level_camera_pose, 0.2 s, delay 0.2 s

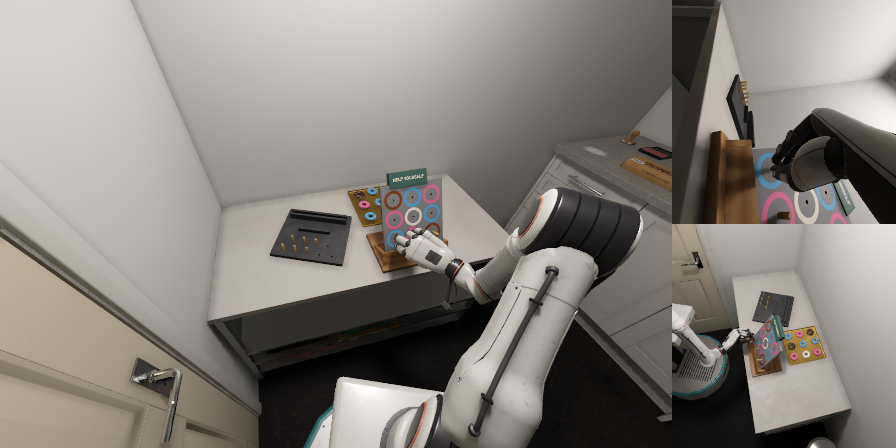R 244 682 593, -20 48 85, -85 -52 10, 0, tips 22 56 177, 34 75 178, 9 76 178, -14 58 85, -30 57 77. Base. Head 8 45. Camera 799, 0 70 71, 100 0 0
R561671398480548585415448510000t500500500i500500500m500500500r500500500l500500500 B500500500 E500500

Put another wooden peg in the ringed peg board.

R561672400479549585416447509000t500505499i499497499m500497499l501500500
